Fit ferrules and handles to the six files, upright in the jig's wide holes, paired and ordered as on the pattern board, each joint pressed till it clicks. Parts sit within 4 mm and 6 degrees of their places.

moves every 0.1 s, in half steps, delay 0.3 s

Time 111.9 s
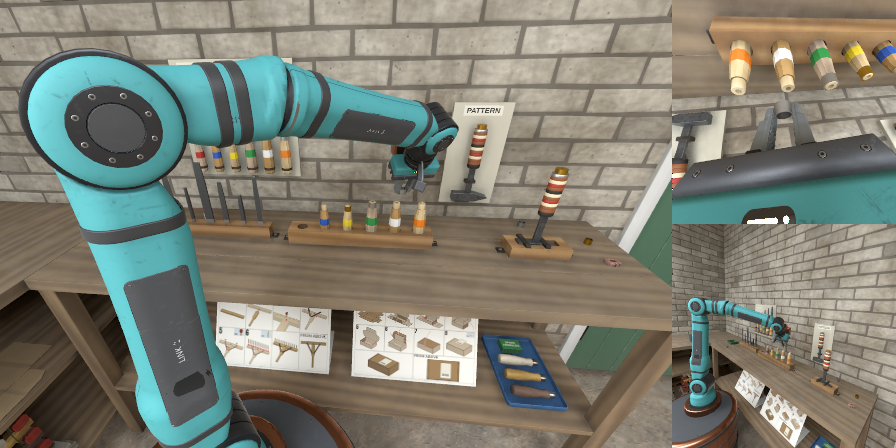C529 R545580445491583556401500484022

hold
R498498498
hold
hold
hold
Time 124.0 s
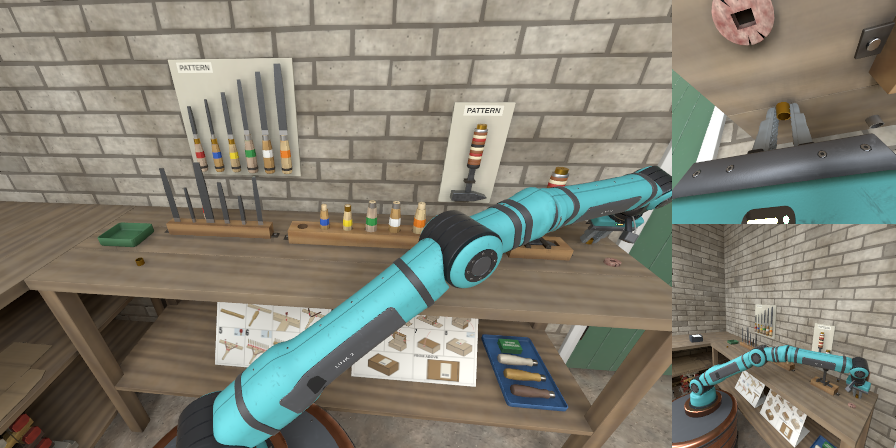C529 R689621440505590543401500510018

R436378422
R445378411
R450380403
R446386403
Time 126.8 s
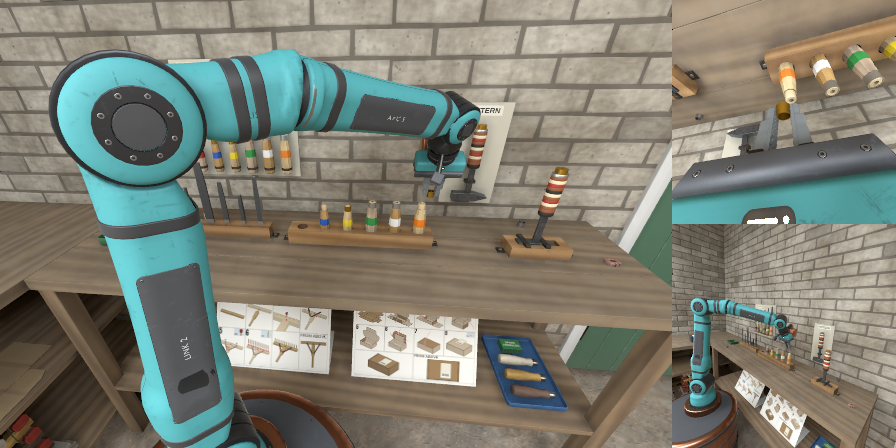C529 R560579435505590543401501510018

R342500530
R342500530
R342498530
R342500530
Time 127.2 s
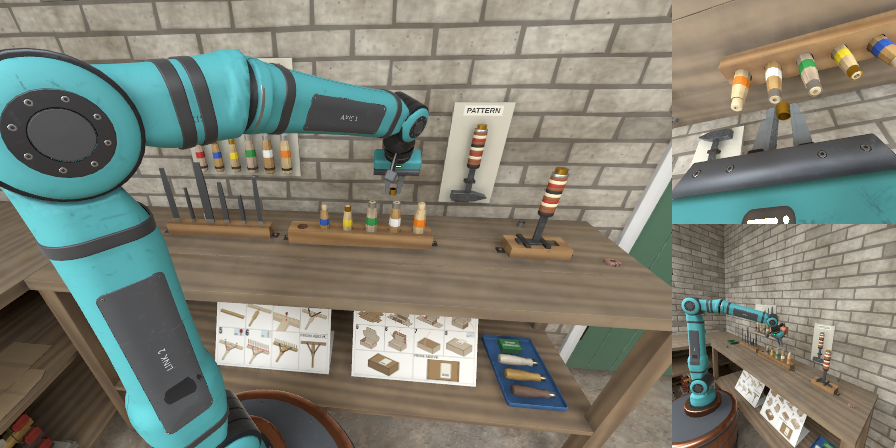C529 R536579440505590543401501510018

R346506530
R356514529
R390522522
R425526514
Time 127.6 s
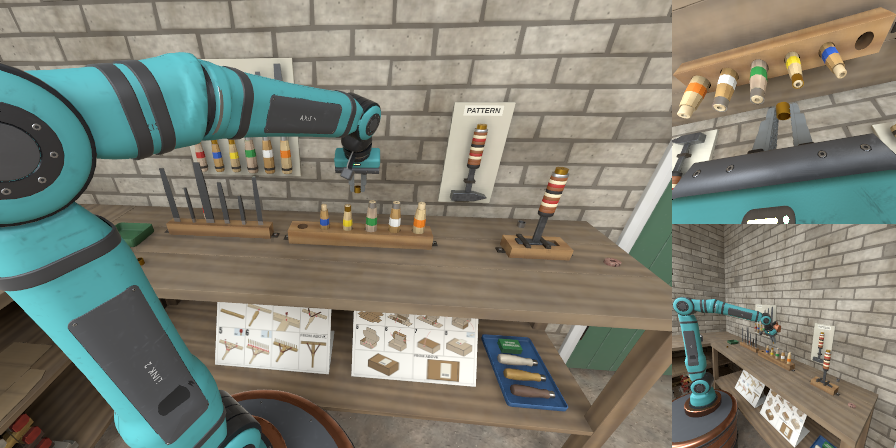C529 R512580445505590543401501510018

R460522506
R482514502
hold
hold
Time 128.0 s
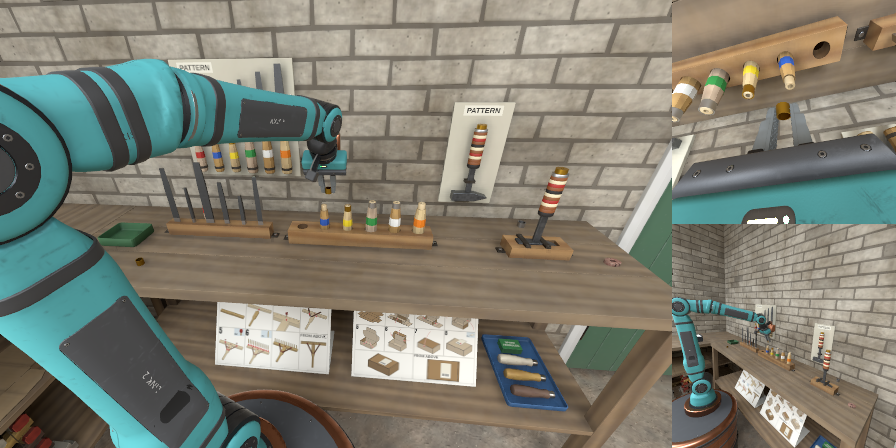C529 R495582449505590543401501510018

hold
hold
hold
R498512500
R498524500
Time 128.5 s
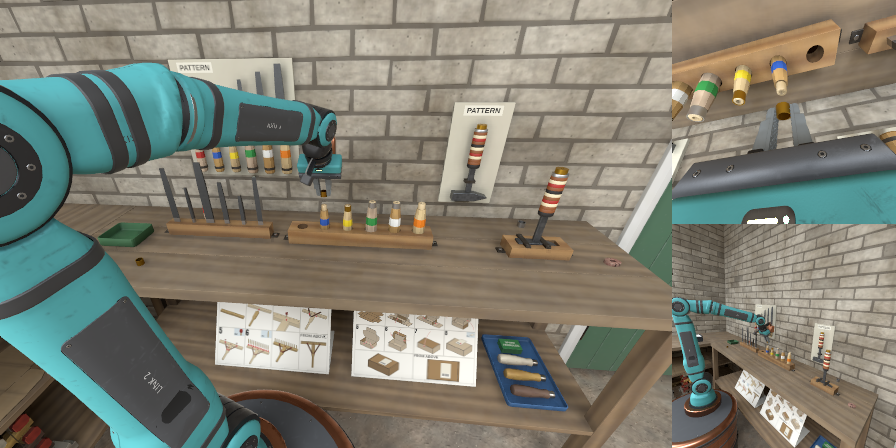C529 R491585450505590543401500510018

R498532500
R498530500
R500526498
R500524498
R500522498
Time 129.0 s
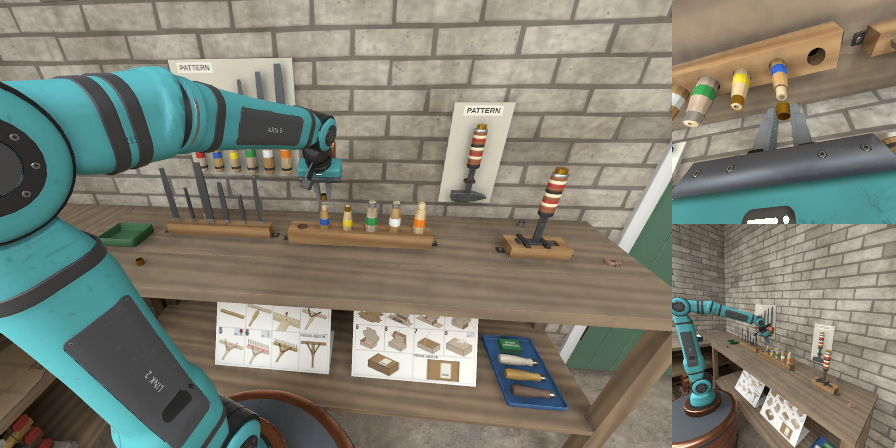C529 R491588450505590543401500510018

R500520498
hold
R500506498
hold
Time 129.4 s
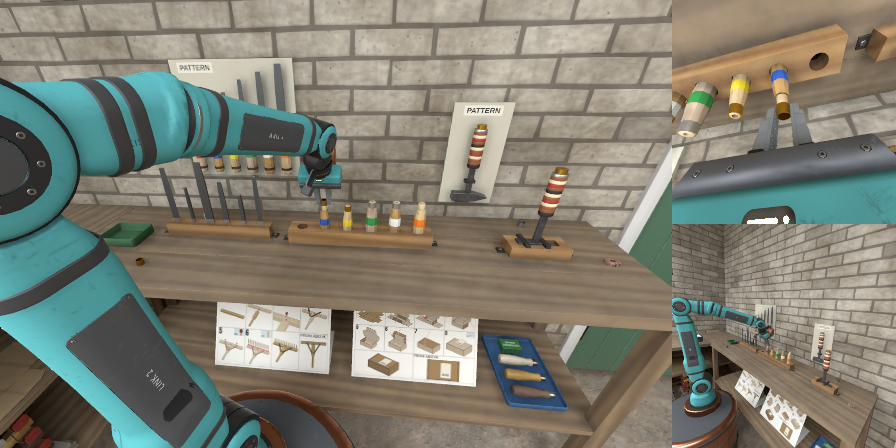C529 R491592450505590543401500510018

hold
hold
R498502498
R498504498
R500508498
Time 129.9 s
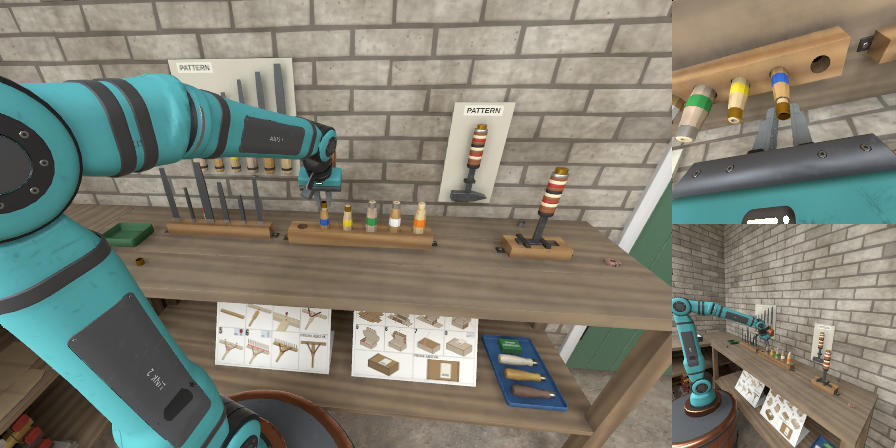C529 R491594450505590543401500510018

R500510498500500500513
hold
hold
hold
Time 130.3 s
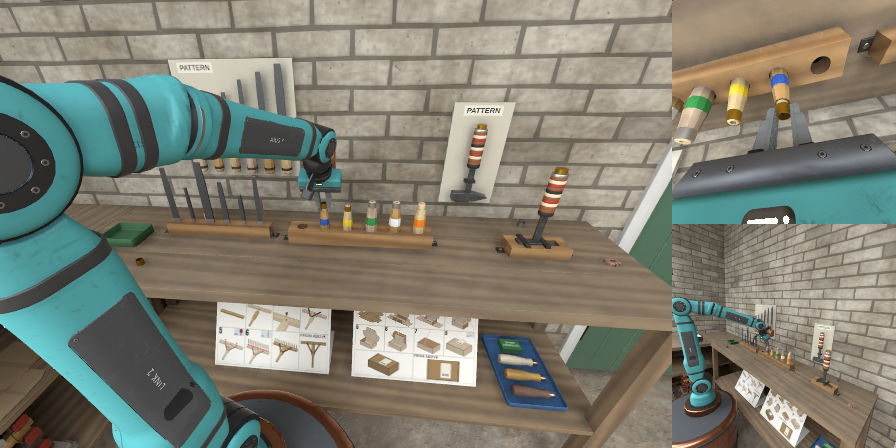C529 R491595450505590543401500510018

R500496498
R500488498
R500478498498500500500
R500474498488500501500
R500476496474500503500
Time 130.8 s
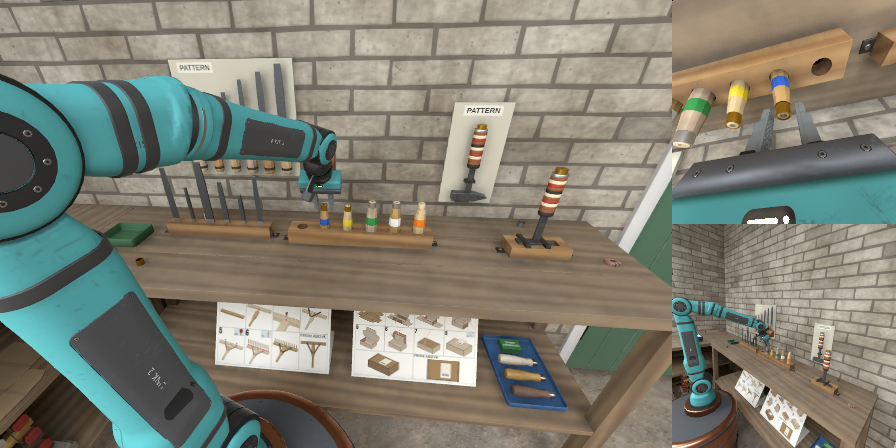C529 R491596450505590543401500510031

R500482496460500504500
R499486494450500505500
R499488492446500505500
R499488492448500505500
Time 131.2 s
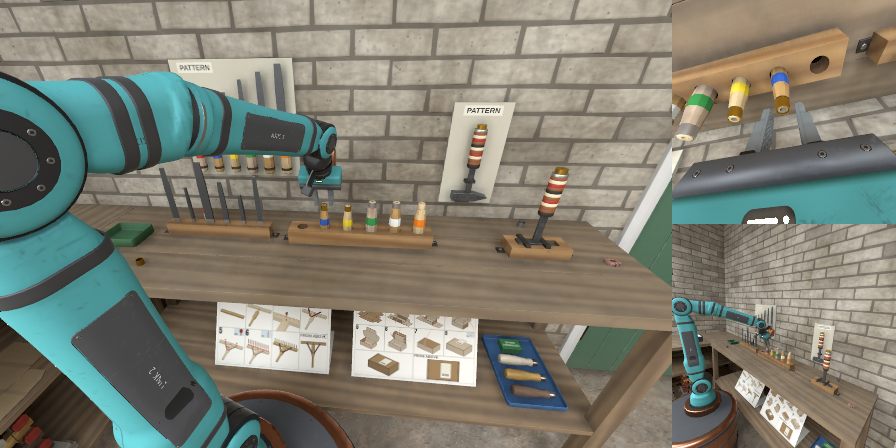C529 R491593450504592539400500510031

R499490494458500504500
R499492494470500503478
R500494496482500502500
hold
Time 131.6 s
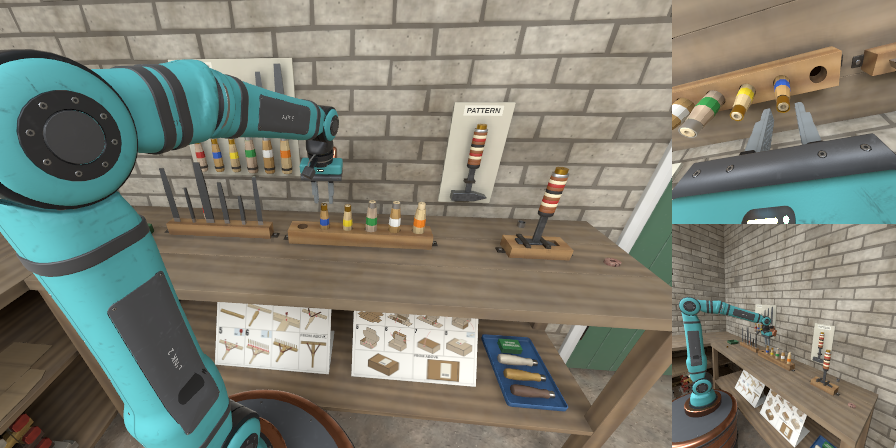C529 R491591449502599514400500510031

hold
hold
R498508498
R498518498
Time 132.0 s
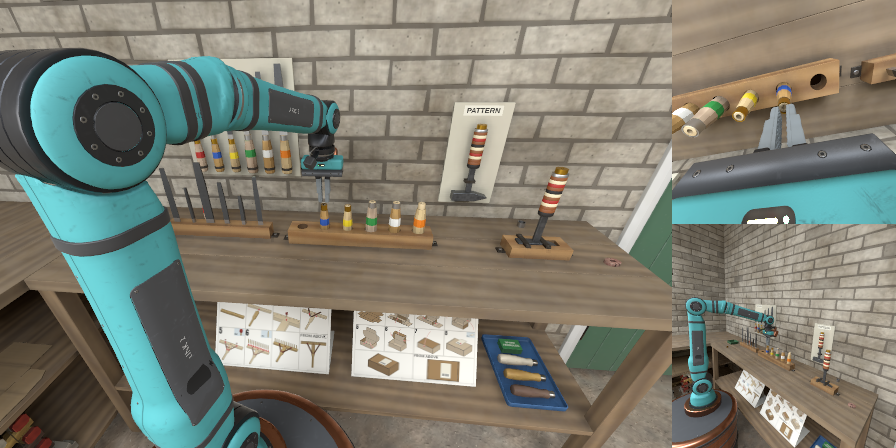C529 R491590449500600501400500510009

R498530498
R500538498
R500538498
R500544498
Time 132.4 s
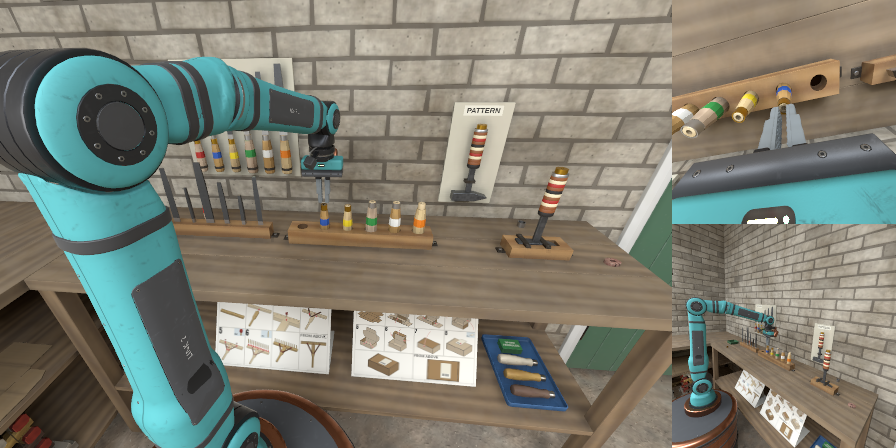C529 R491591449500600500400500510009

R500546498
hold
hold
R500500500500500500500
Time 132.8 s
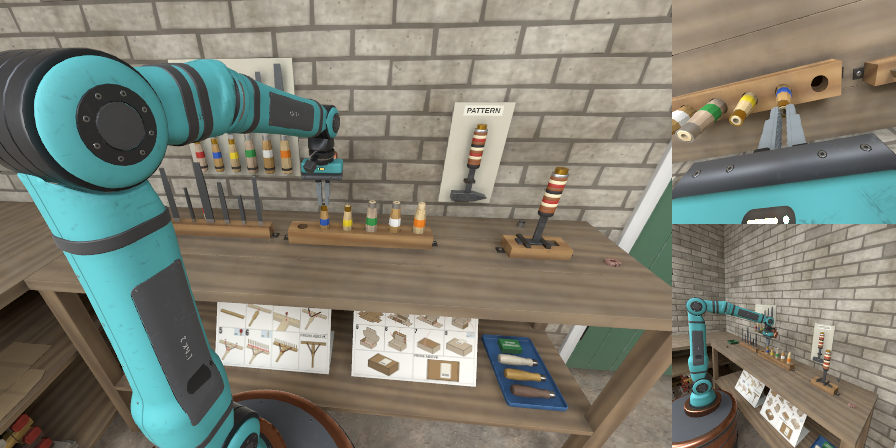C529 R491593449501600501400500510009

hold
hold
hold
hold
R502486498
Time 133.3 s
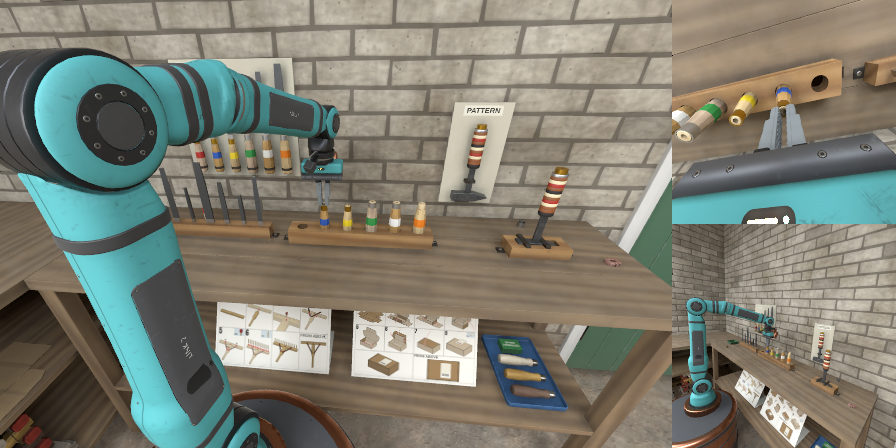C529 R491593449501600501400501510009

R510470497500498502500
R540452494500490502500
R574440493500486500500
R610442490506498499500
R634450491512514499540
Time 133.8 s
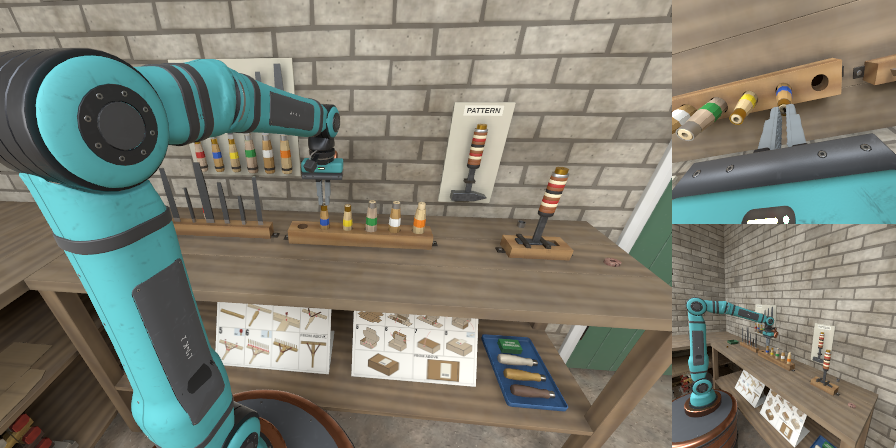C529 R491592449500600501400500510009

R648464490516528497540
R654472491516536497540
R656482493516538496540
R659490493517538495500
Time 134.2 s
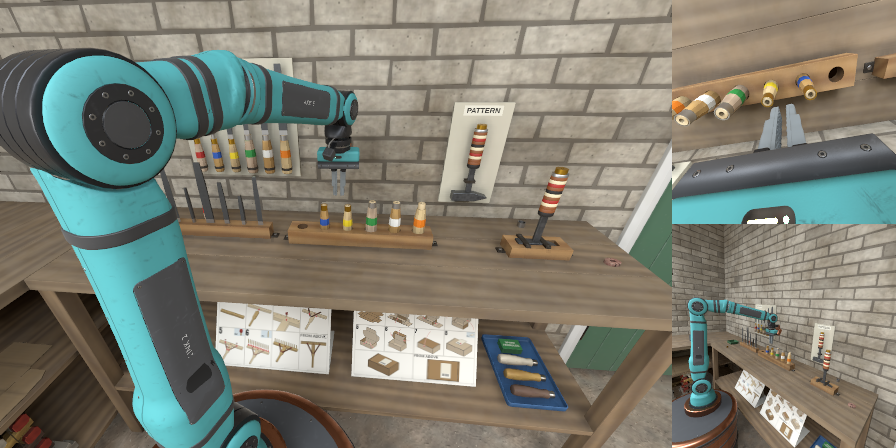C529 R505584449500600503400500507013

R660498494517536492500
R661504497516538492500
R659512500518540490500
R661518503519540489500
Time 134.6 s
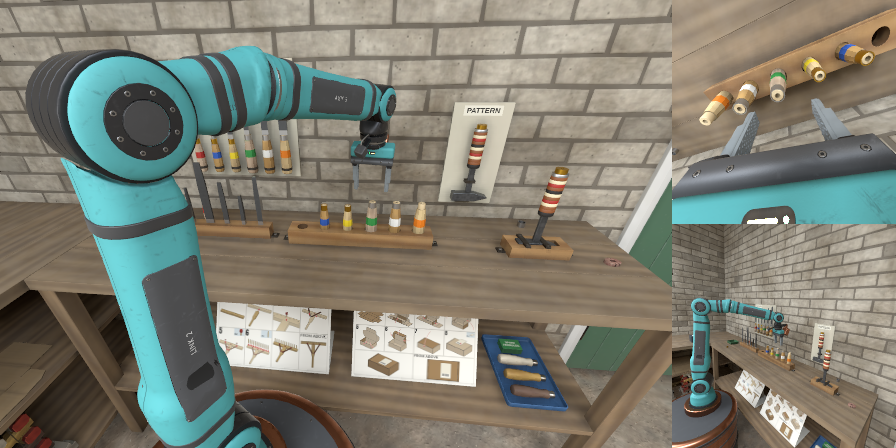C529 R528581448502599511403499526074

R659526506520542487500
R660530508520542486500
R657536511519542485500
R658538513518542484500
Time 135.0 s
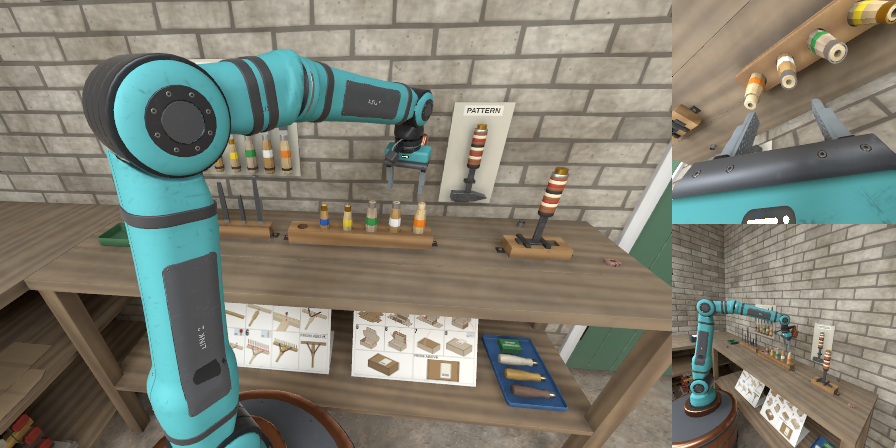C529 R552582448509598519410499544074

R657540513520542483500
R658542512519544482500
R658540512518544481500
R657540510514544480500
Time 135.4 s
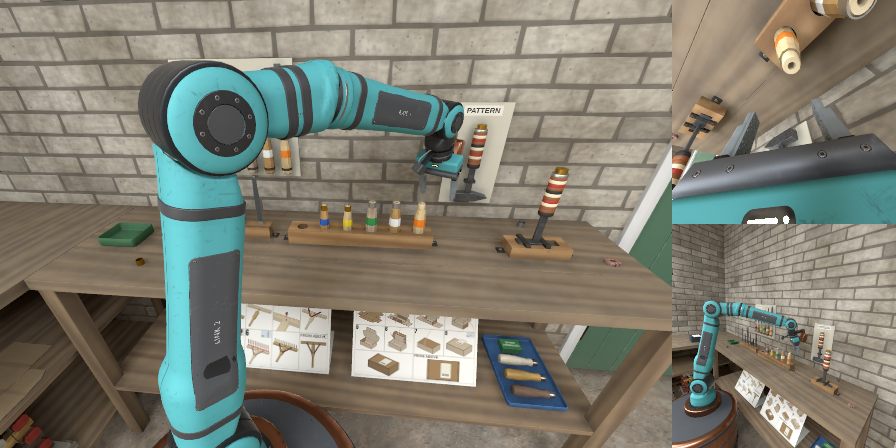C529 R576587450520595526422500562074

R655540512513542479500
R657540512513542477500
R656540515513542478500
R655540520512542477500
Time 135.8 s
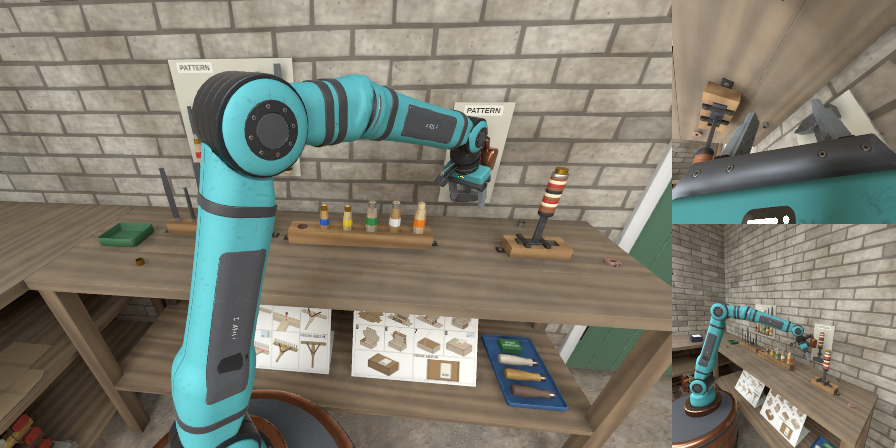C529 R600594451534590528438499578074

R653542525508534482500
R649542532507522486500
R642542539504510491500
R630540540502502494500
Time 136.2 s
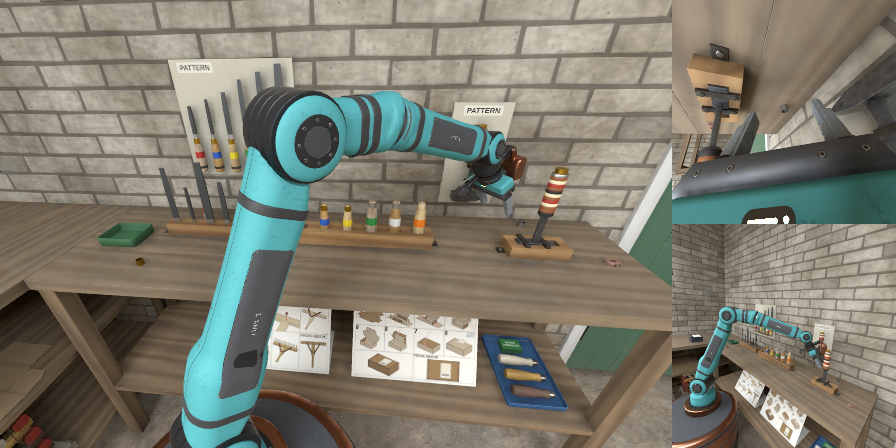C529 R624600454549584524456500590074

R604532537
R577524529501498498500
R543512516
R521504506
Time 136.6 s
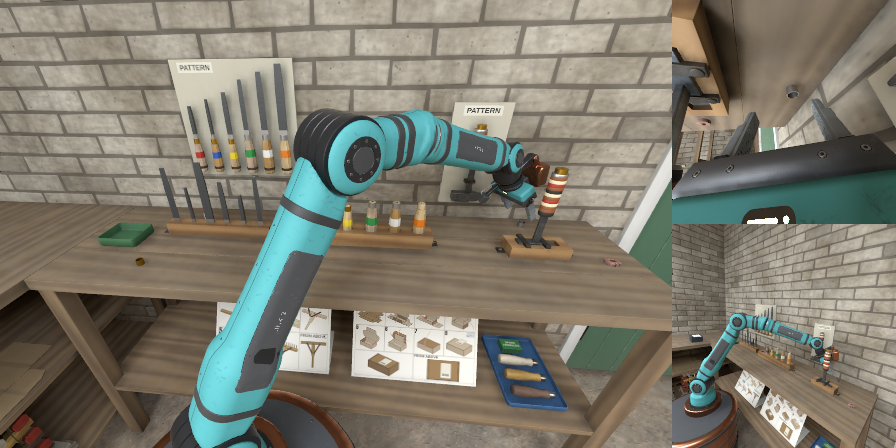C529 R646607459555581521465500594074

hold
hold
hold
hold
